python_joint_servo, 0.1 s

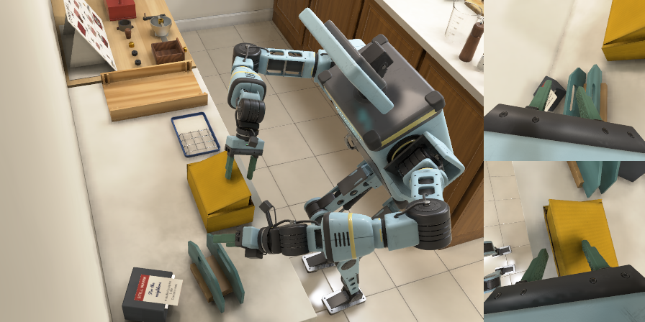R joints 123 26 -84 104 81 -67 -13, 539 8 116, 28 42 -86, 95 -3 30, 66. L joints 161 50 -142 91 -21 18 70, 679 273 182, 65 -56 -52, -67 -9 -73, 48. Torso joints 339. Base. Camera 962 981 1283, -28 -63 -72, -94 34 6
right.servo_j([2.152, 0.458, -1.474, 1.814, 1.415, -1.173, -0.223])
right.gripper.move(0.066)
left.servo_j([2.811, 0.866, -2.481, 1.593, -0.364, 0.319, 1.229])
left.gripper.move(0.048)
torso.move(0.339)
base.move(0.000, 0.000, 0.000)

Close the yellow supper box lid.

right.servo_j([2.152, 0.459, -1.474, 1.814, 1.415, -1.173, -0.224])
left.servo_j([2.681, 0.810, -2.330, 1.308, -0.489, 0.653, 1.123])
